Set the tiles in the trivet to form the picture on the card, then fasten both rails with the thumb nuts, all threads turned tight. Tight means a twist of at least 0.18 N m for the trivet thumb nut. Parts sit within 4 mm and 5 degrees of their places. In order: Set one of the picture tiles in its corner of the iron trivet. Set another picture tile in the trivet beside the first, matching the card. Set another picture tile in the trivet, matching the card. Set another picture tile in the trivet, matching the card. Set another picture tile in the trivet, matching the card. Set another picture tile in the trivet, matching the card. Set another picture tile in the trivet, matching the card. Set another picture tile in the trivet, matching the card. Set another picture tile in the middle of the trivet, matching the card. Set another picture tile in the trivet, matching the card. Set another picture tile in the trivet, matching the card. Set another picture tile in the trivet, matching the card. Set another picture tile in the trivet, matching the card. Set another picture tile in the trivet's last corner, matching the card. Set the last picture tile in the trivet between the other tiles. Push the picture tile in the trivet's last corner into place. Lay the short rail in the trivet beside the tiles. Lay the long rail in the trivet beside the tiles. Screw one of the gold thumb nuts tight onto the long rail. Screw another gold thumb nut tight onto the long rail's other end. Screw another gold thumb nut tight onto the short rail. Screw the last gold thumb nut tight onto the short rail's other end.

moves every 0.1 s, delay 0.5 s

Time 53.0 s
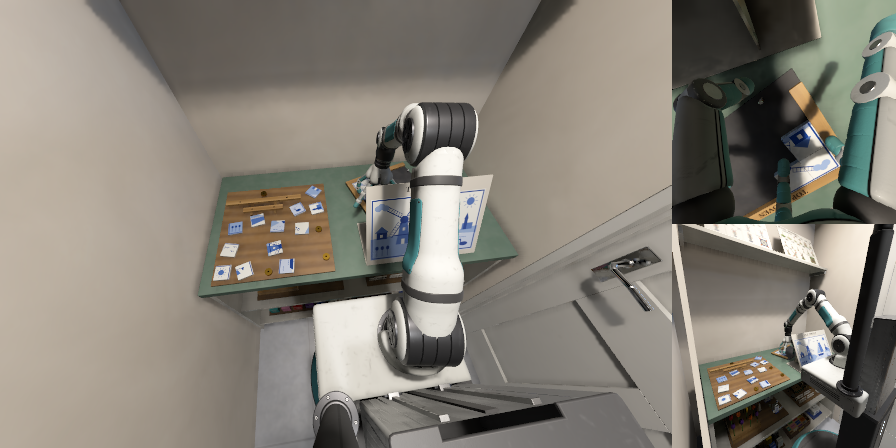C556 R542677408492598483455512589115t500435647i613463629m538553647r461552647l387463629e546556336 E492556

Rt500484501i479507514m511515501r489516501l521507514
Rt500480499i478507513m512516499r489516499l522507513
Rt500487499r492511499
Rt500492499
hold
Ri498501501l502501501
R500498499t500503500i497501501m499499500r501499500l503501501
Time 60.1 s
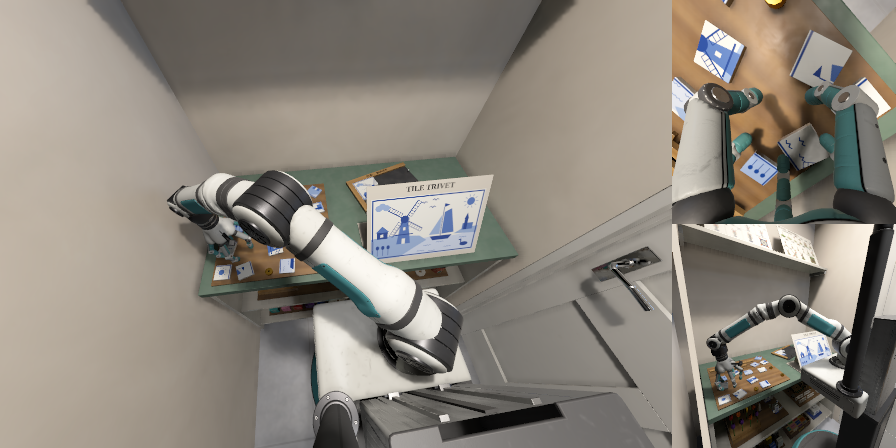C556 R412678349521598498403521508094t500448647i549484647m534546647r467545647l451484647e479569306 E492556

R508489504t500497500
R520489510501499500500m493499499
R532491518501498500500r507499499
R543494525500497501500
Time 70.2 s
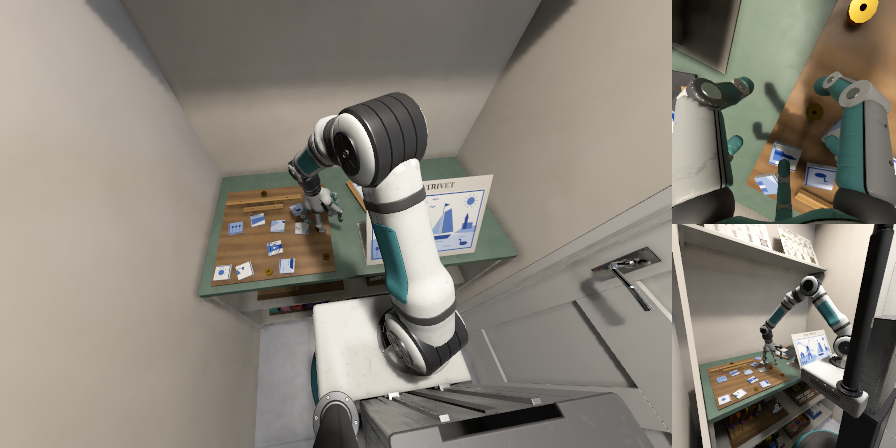C556 R486674375522598498412521543115t500435647i562480647m539553647r462553646l438480647e515543314 E492556

R453500456498516502500
R453500456498515502500
R453500457498515503500
R453500458499514503500
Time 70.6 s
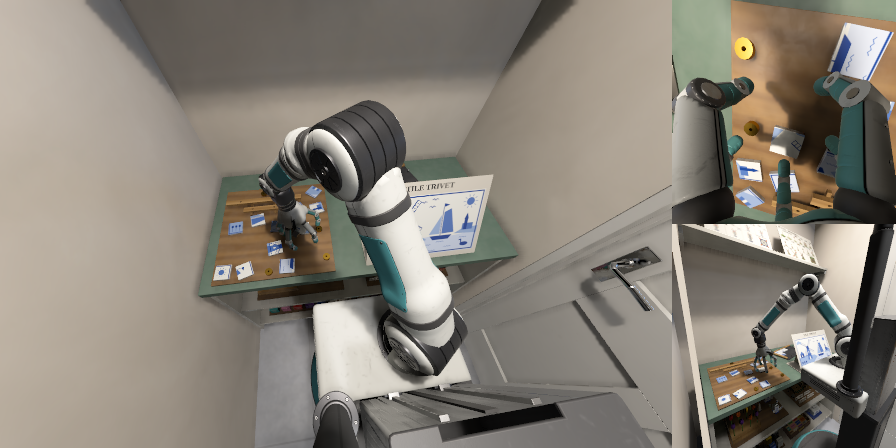C556 R466674356519598491426520565115t500435647i562480647m539553647r462553646l438480647e507544308 E492556

R454501458499512502500
R460503463499510502500
R469504472499507502500
R480505482499505502500
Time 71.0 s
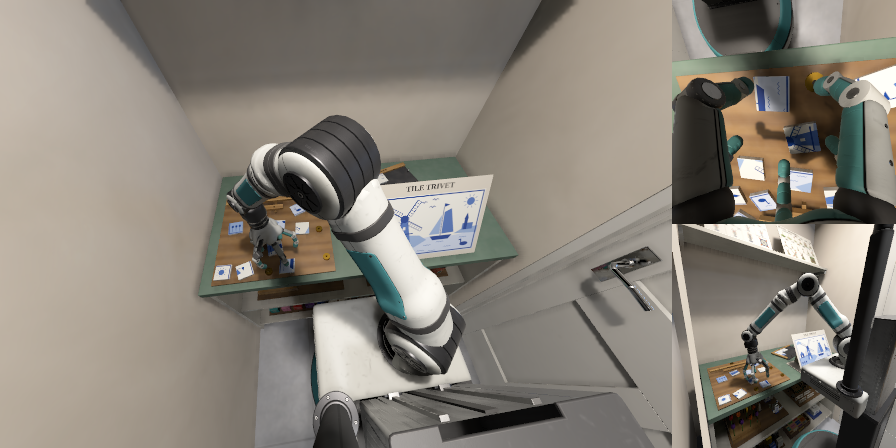C556 R446674336514598485443521580115t500435647i562480647m539553647r462553646l438480647e500545302 E492556

R490507491499503501500
R497506497
hold
hold
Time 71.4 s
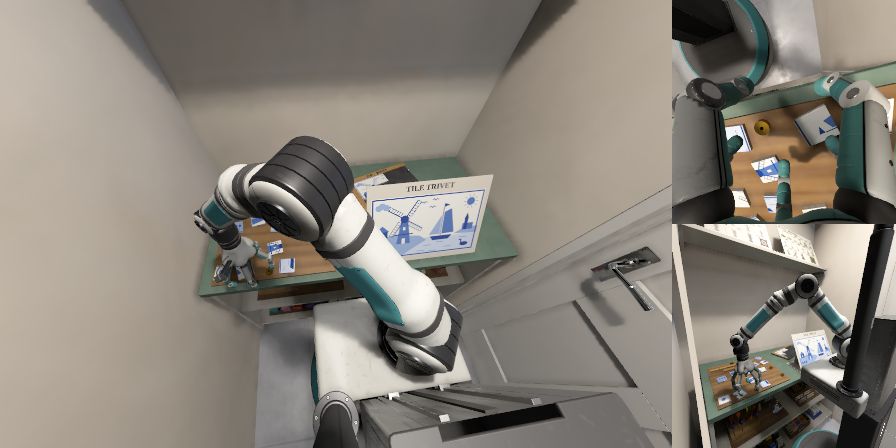C556 R429676321511598483455520587115t500435647i562480647m539553647r462553646l438480647e492548297 E492556

R501499499
hold
R501502499500501501500
R501507500
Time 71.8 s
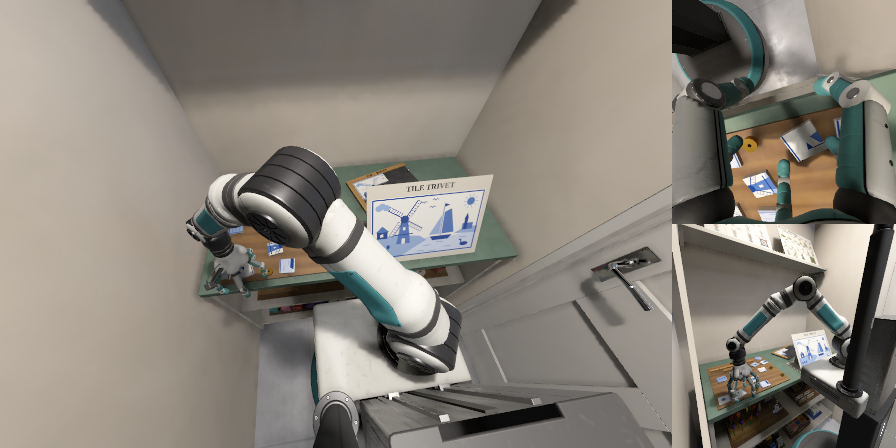C556 R426678318510598482458521588115t500435647i562480647m539553647r462553646l438480647e490550296 E492556

R501509500
R501508499
R501506499t500503500i497501500m498498500r502497500l503501500
R501505499t500507500i494502500m496495500r504494500l506502500
R501503500t500510500i491503500m494492500r506492500l510503500
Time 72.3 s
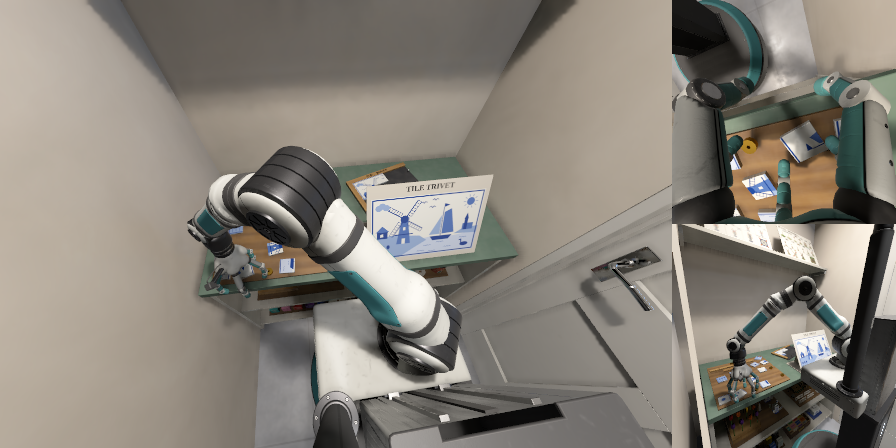C556 R426680318509598481458521588115t500435647i562480647m539553647r462553646l438480647e489551297 E492556

R501502500t500509500i490503500m493491500r506491500l510503500
Rt500503500i496501500m497496500r503496500l505501500
R501502500t500504500i496501500m500501500r500501500l504501500
R501502500t500502500i497501500m497497500r503498500l503501500
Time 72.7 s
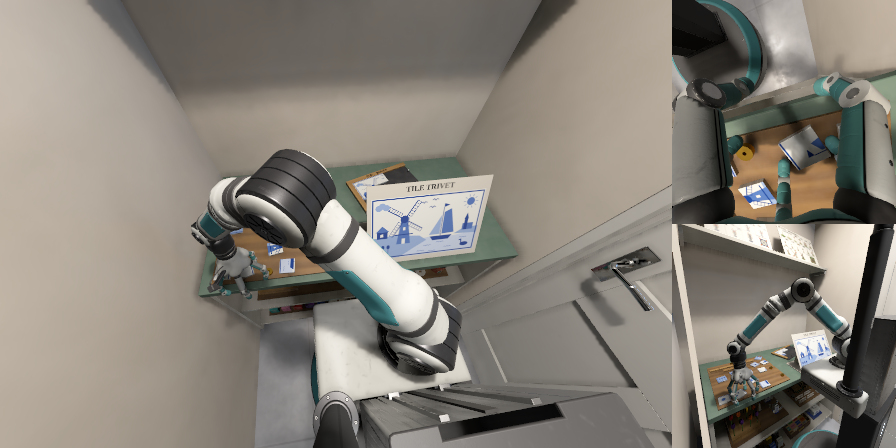C556 R426683318509598481458520588110t500437647i560481647m537551647r463551646l440481647e488552297 E492556

R501502501t500506499i491503498m493492499r507493499l509503498
R501502501t500510498i485505497m489486498r511487498l515505497
R501502500t500511498i484505496m487486497r513486497l516505496
R501499499t500497501i505498501m496501501r503502501l494498501
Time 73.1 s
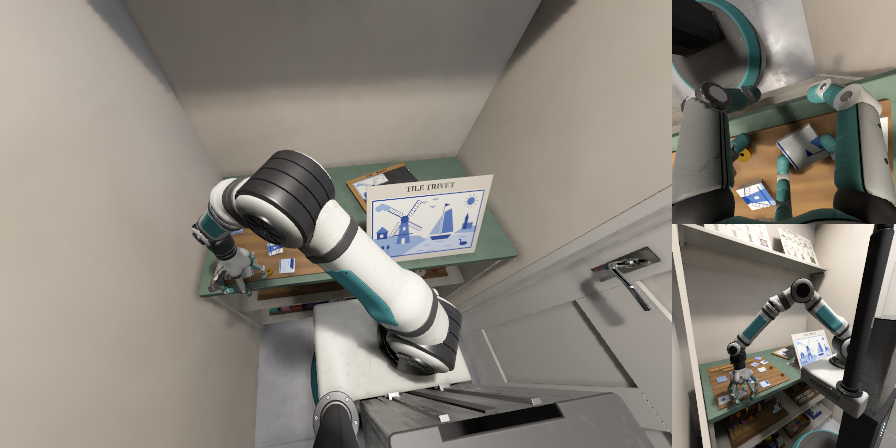C556 R425683319508598482458520589096t500445647i552483647m534546646r466545646l449483647e488552298 E492556

R502495499m498505501r501506501
R501490500m498506501r503509501
R501485500m496504500
R501485499m495503500r505503500
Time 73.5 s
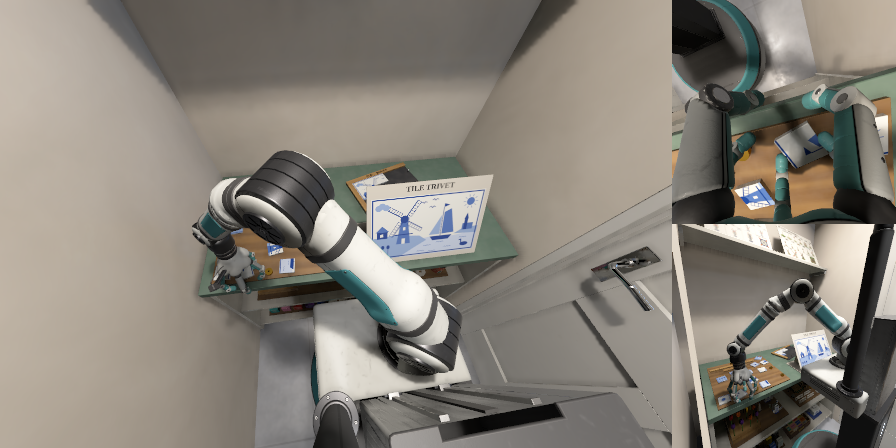C556 R425684319508598482458520589079t500455645i539487644m533537646r467536645l462487644e488553298 E492556

Ri501500500m494503500r505502500
Rm493501500r506500500
Rr507499500
Rm493499500
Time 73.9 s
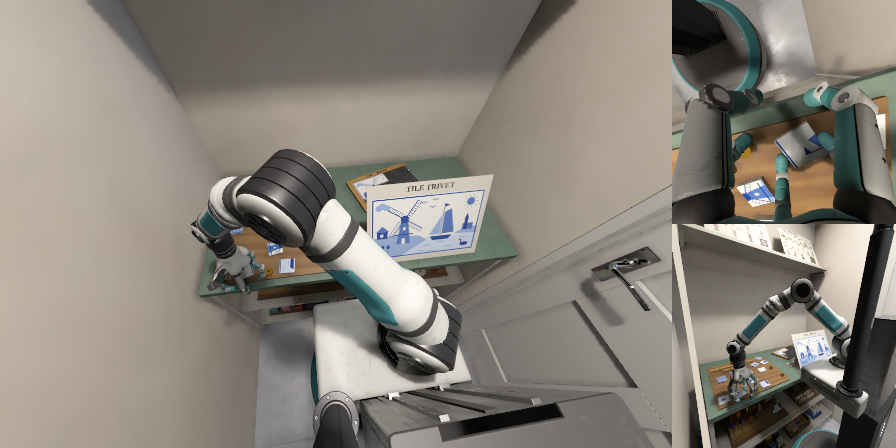C556 R425680319509598481458520588091t500448647i548484646m534542647r467543647l451484646e489551297 E492556

Rm492498499r508497499
R502495501t500496500i504499500m494500499r506500499l496499500
R504490503
R512488510500498500500
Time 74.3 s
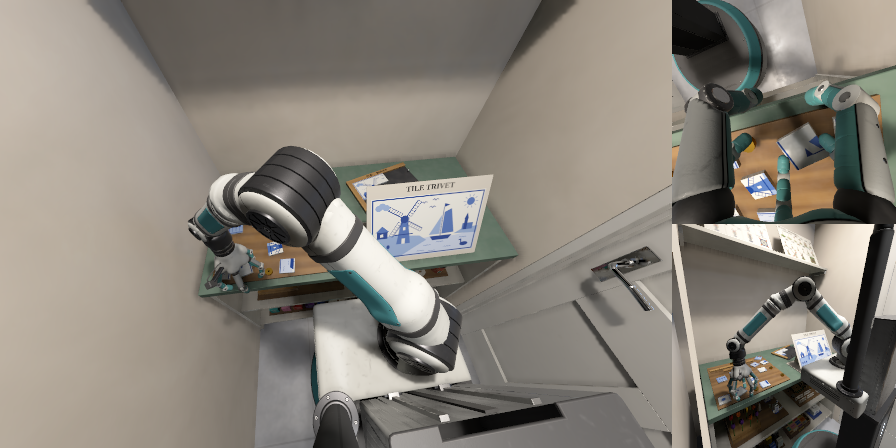C556 R425679319509598481458521588094t500448647i549484646m533545647r466545647l451484646e490551297 E492556

R523490521500496500500
R533493533500493500500
R541494541500490500500r507499499
R545496545500489500500m493498499
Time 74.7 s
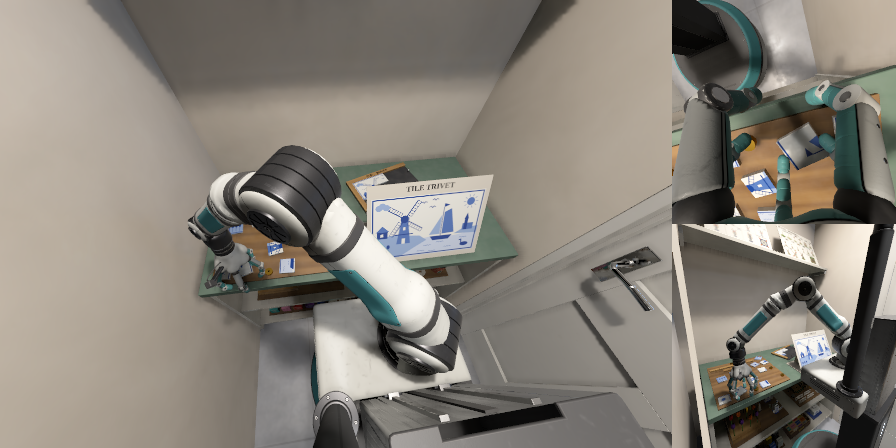C556 R426677320509598481458521588096t500445647i551483646m533546647r467546647l448483646e491550297 E492556

R546498545500488500500r507498499
R546498545501486499500
R546499545501485499500
R546499545501485499500
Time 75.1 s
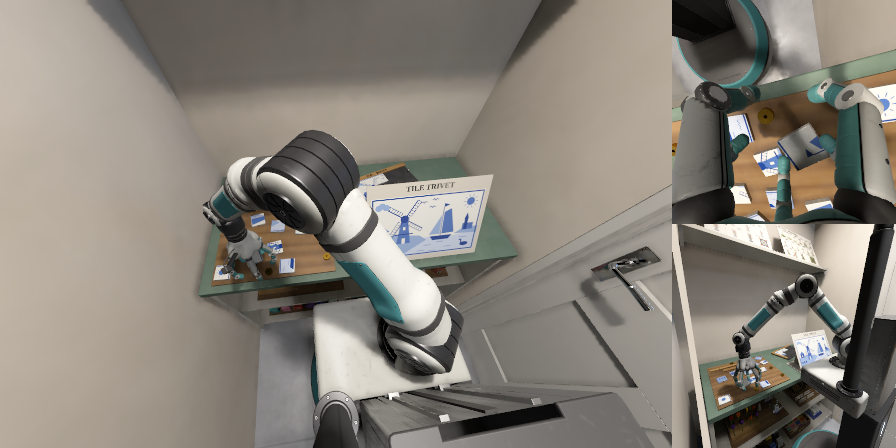C556 R439674333510598482449521584097t500444647i553483646m533546647r467546647l447483646e498546302 E492556

R546499545501485500500m493498500r507498500
R547499545501484500500m493497499
R547499545501484499500r508497500
R547499544501483499500
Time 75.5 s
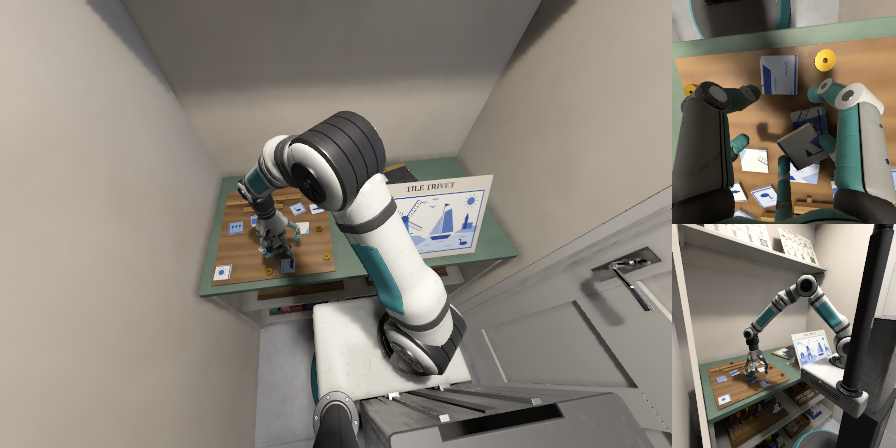C556 R458674354514598484433521572097t500444647i553483646m533546646r467546646l447483646e505545309 E492556

R548499543501483499500
R549499542501483500500
R550499541501483500500m492498500
R551499541501482500500
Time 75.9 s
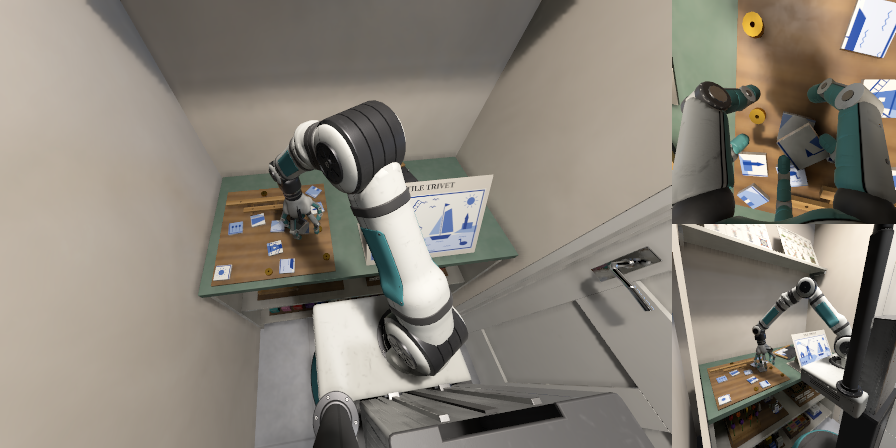C556 R478674374517598488419520554096t500444647i553483646m533545646r467546647l447483646e512547317 E492556

R552499540501482499500
R552499539501483499500
R553499538501483500500r508497499
R554499536501484500500
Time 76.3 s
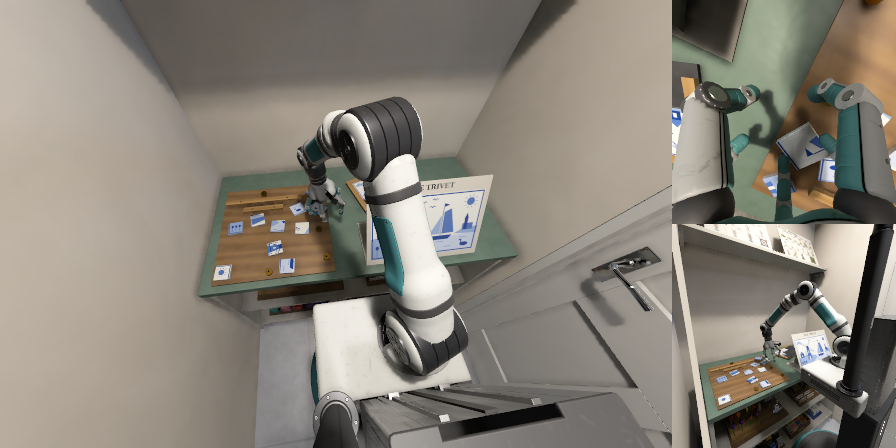C556 R499674393519598493407520532096t500444647i553483646m533545646r467545647l447483646e521549324 E492556

R554499536501484499500m491499499
R554499536501484499500
R554499536501485500500
R554499536501486500500
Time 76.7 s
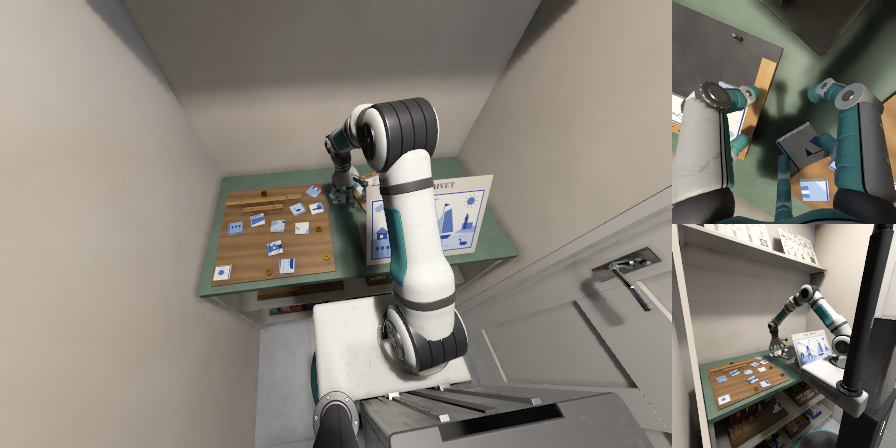C556 R522674410520598498402520506095t500444647i553483646m533545647r467545647l447483646e530552331 E492556

R554500536501487500500r509498499
R553500536501487500500
R552501535501488500500
R546502530501491499500
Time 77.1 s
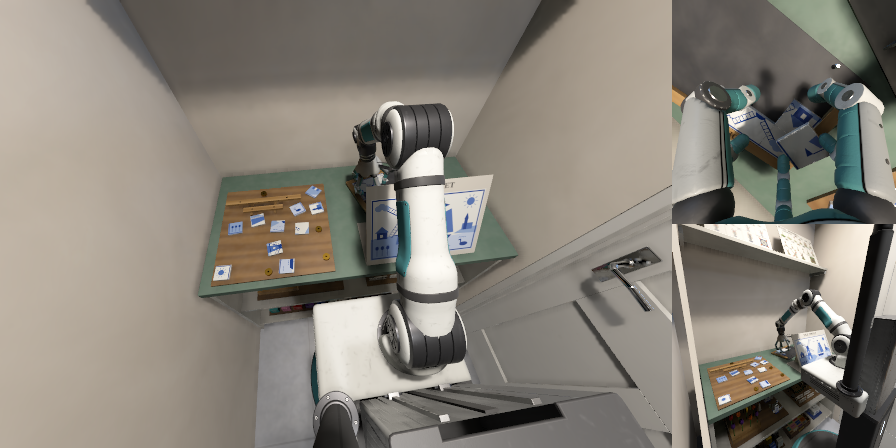C556 R545674426520598503404520483095t500444647i553483646m533545647r467544647l447483646e540558338 E492556

R535502522501493499500r509499499
R522503515501495500500
R512505508m491499499
R505505503501499500500
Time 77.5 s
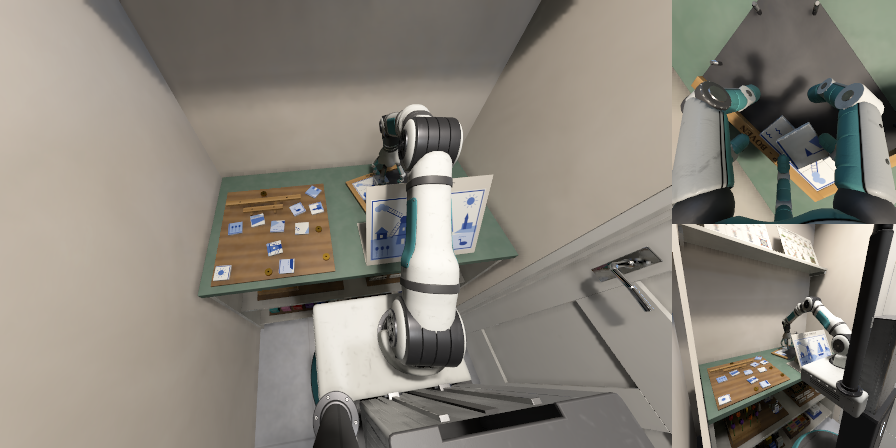C556 R568674442519598507409520465095t500444647i553483646m533545647r467544647l447483646e550570346 E492556

hold
hold
R500498499
hold
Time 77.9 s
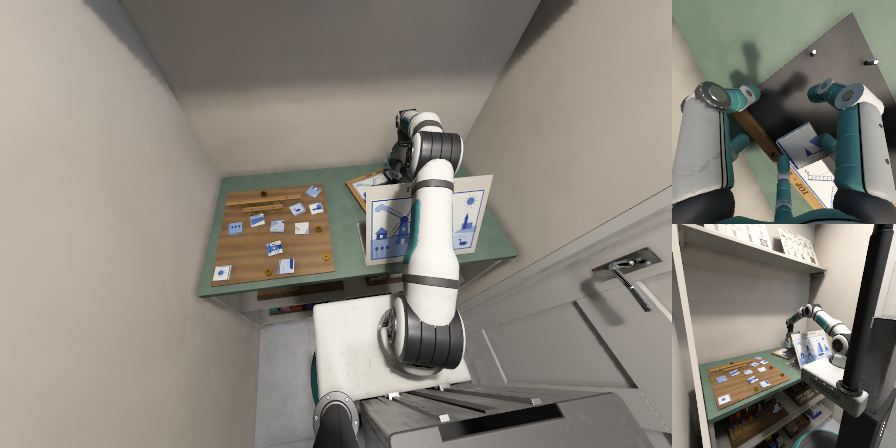C556 R579676450518598508411520458095t500444647i553483646m533545647r467544647l447483646e555579350 E492556

R500502499m490499499r510499499
R499507499500499500500
R498510499500498500500
R499509499
R500507499
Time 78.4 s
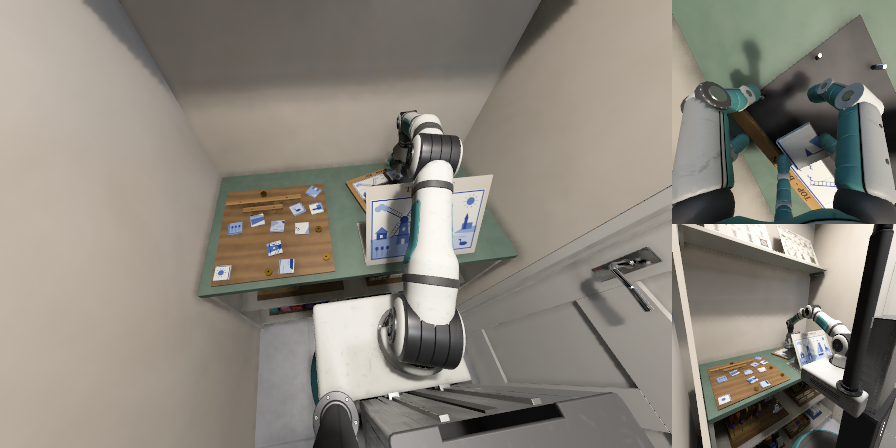C556 R579677450518598509412520458095t500444647i553483646m533545647r467545647l447483646e556579350 E492556

R501504499m490498499
R500502499t500497500i504499500m492501499r508503499l497499500
R500499499t500493499i507498500m495505499r505506499l493498500
Rt500491500i509497500m498509500r502510499l491497500
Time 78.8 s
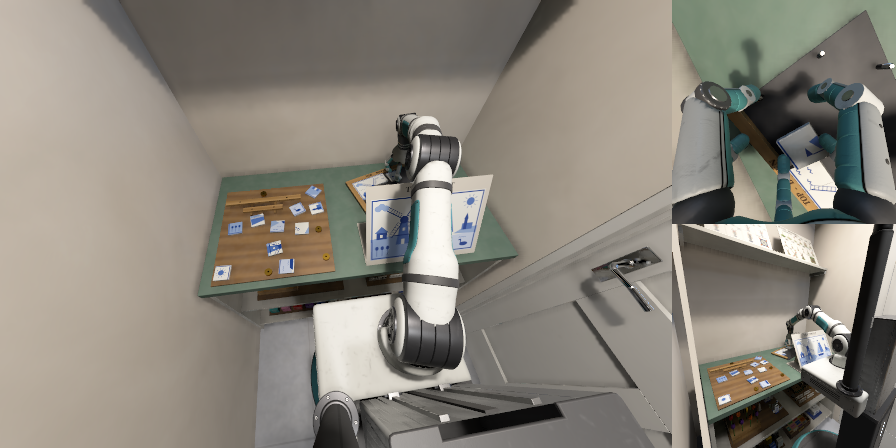C556 R579680450518598509412521456095t500444647i553483646m533545647r467545647l447483646e555581350 E492556

Rt500493500m498508500r501509500
Rm499506500r501507500
Rm500504500r500505500
Rm500504500r500504500
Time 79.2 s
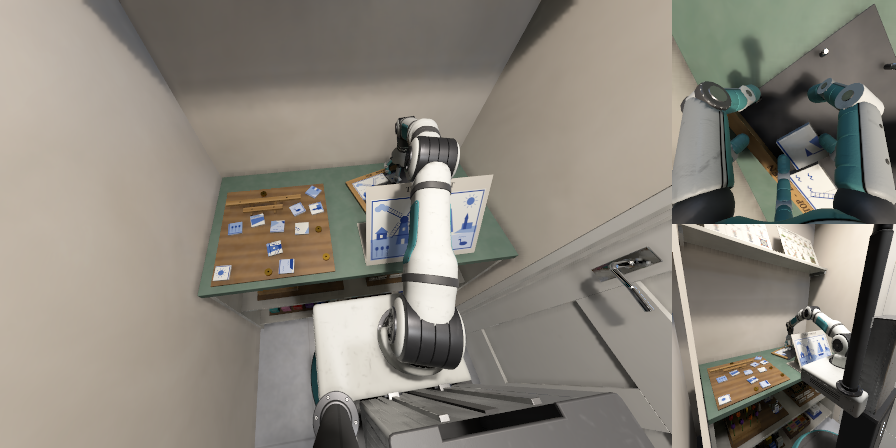C556 R579683450518598509412521456098t500443647i554483646m533546647r467546646l446482646e555582351 E492556

Rm500503500
Rm500502500r500502500
Rm501501500r500501500
R504497499504500502500m501500500
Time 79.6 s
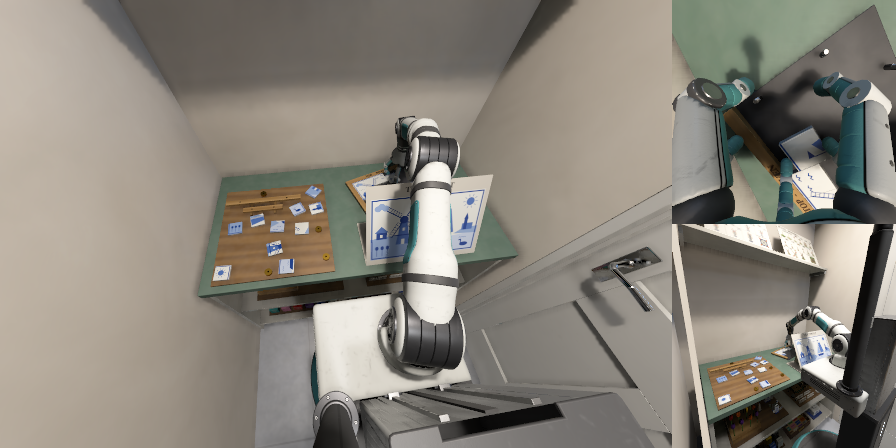C556 R579682450518598509412521456113t500435647i562480646m534554647r466555646l438480646e555582351 E492556

R510495500511500505500r499499500
R510495502512500505500m502497500r497496500
R503496504507500503500m503497500r496496500
R495499506m502497500
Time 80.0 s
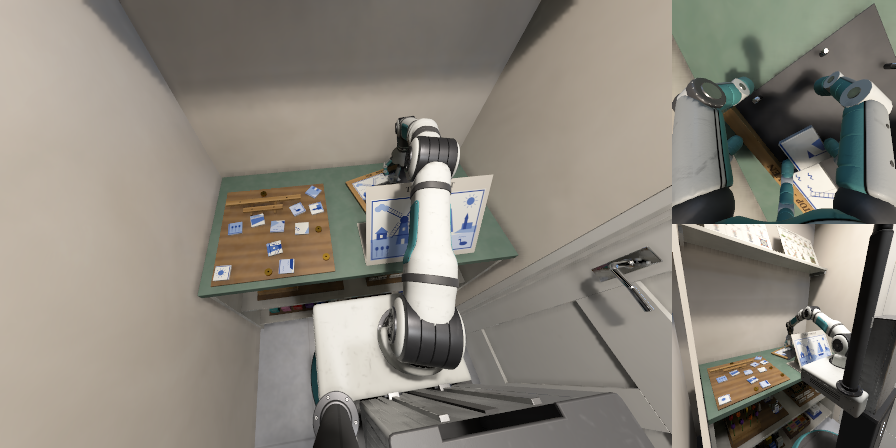C556 R579682450518598509412520456116t500435647i562480646m535556647r465557646l438480646e555582351 E492556

R491500508
R491499509
R492498508
R494498505
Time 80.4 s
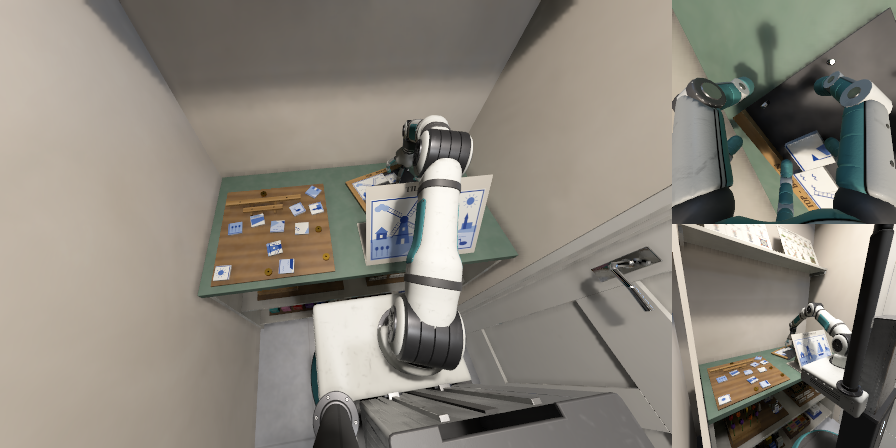C556 R582681452512597522411521459116t500435647i562480646m538555647r463554646l438480646e558575348 E492556

hold
R499499500
hold
hold
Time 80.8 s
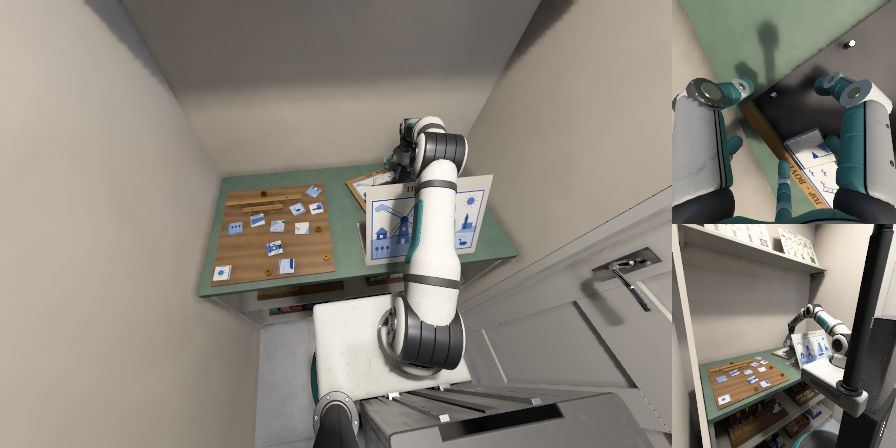C556 R578681456512597522411521459116t500435647i562480646m539553647r461553646l438480646e557579349 E492556

R502499498m497501500
R504498496
R504495495m497501500
R502491496m499500500
R501488498m501499500
R499487498
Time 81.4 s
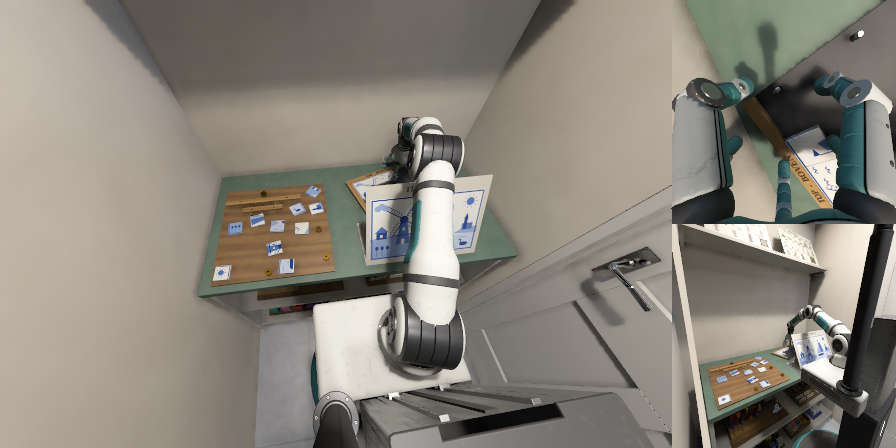C556 R577681456512597522411521459116t500435647i562480646m540552646r461553646l438480646e556579350 E492556

R493488493
R484491486
R471493477499501500500
R459496469499502500500
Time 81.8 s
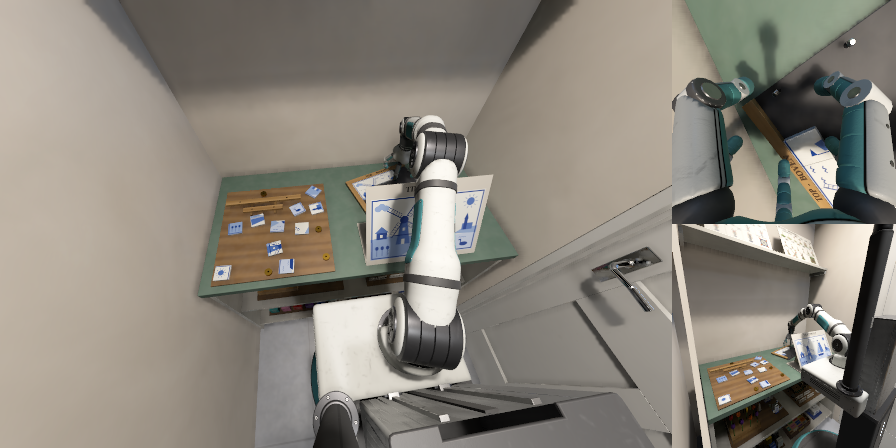C556 R578679455512597522411521459115t500435647i562480646m537554646r461553646l438480646e557577348 E492556

R452497464499503500500
R449498461499503499500
R448499460499503499500
R448499460498503500500
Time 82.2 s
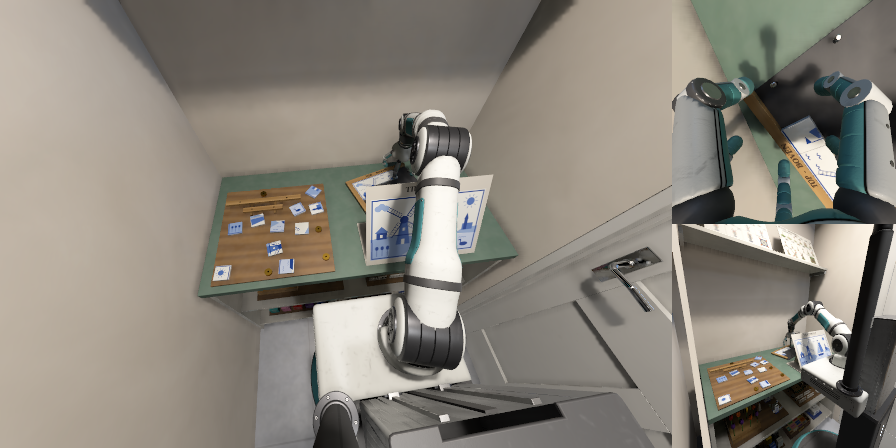C556 R574674451512597522411521459115t500435647i562480646m539553646r461553646l438480646e553569344 E492556

R449499460498503500500
R449499461498503500500
R449499461498503500500
R449499460498504500500
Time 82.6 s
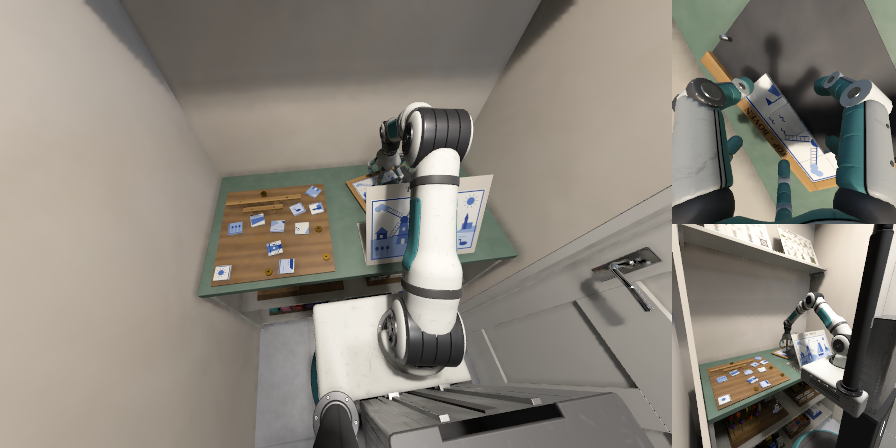C556 R553674435514597521410521463115t500435647i562480646m539553646r461553646l438480646e543556336 E492556

R449499460498504500500
R449499460498504500500
R449499461498504500500
R449499461497503500500
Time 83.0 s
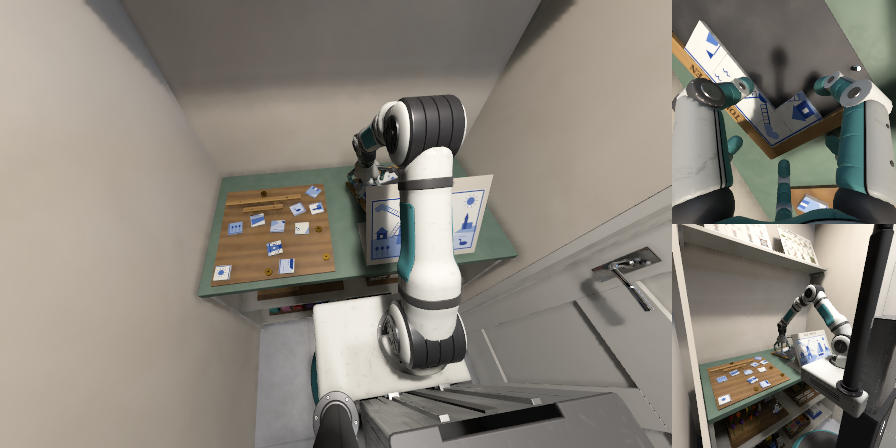C556 R530674418516597518408521467115t500435647i562480646m539553646r461553646l438480646e533548327 E492556

R449499461497503501500
R449500460498504501500
R449500460498504500500
R449499461498504500500
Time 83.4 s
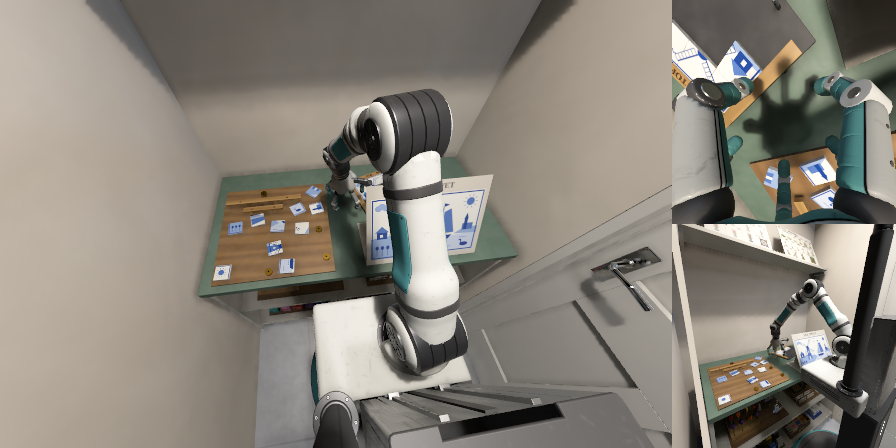C556 R507674401518597516406522472115t500435647i562480646m539553646r461553646l438480646e523544320 E492556

R449499461498504500500
R449499461498504500500
R449499461498503501500
R449499461498503501500
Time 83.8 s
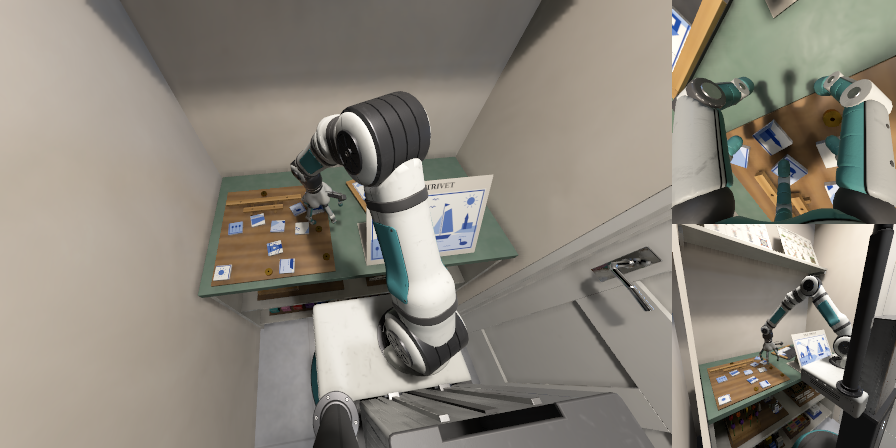C556 R485674383519597512405521477115t500435647i562480646m539553646r461553646l438480646e514543313 E492556

R449499461498503500500
R449499460498503500500
R449499460498503501500
R450500461498503501500
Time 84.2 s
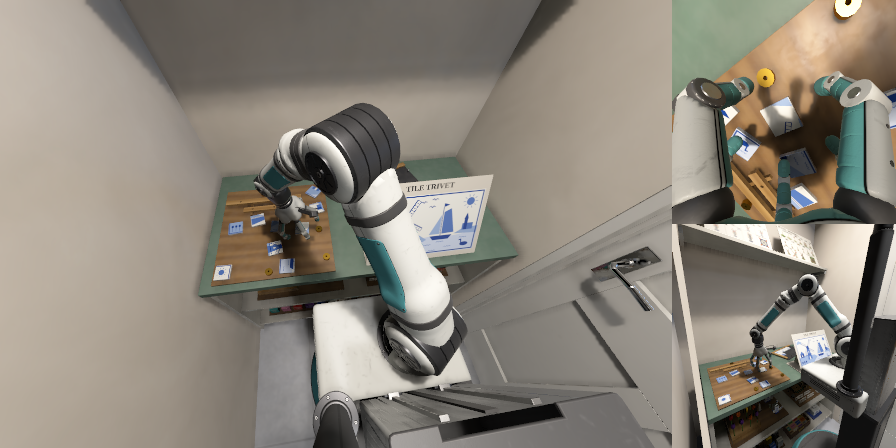C556 R462674366520597509404522482115t500435647i562480646m539553646r461553646l438480646e504545307 E492556

R450501462498503501500
R453502463499503501500
R462503470499502501500
R473505478
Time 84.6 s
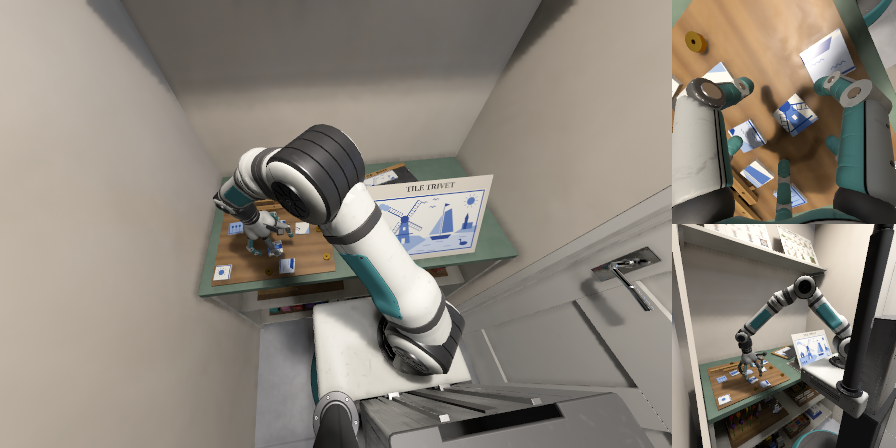C556 R440673349521598506403522486115t500435647i562480646m539553646r461553646l438480646e493550301 E492556

R486506488
R495507495
R499504499500501500500
hold
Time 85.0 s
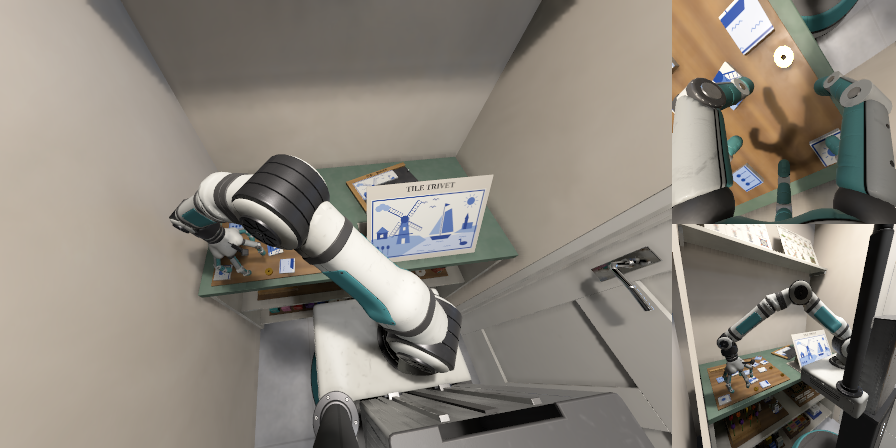C556 R419674333521598503403521490115t500435647i562480646m539553646r461553646l438480646e483557296 E492556

hold
hold
hold
hold
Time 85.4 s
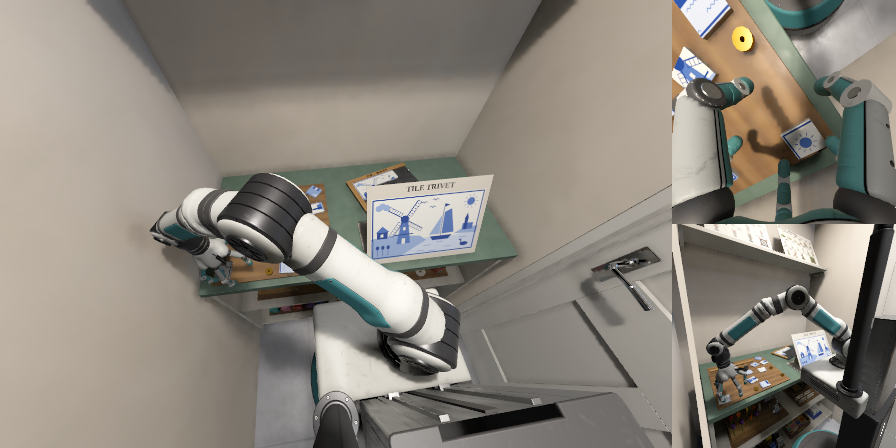C556 R413678328521598502403521490115t500435647i562480646m539553646r461553646l438480646e480561295 E492556

R502499500
hold
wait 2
R502504499
R503510498
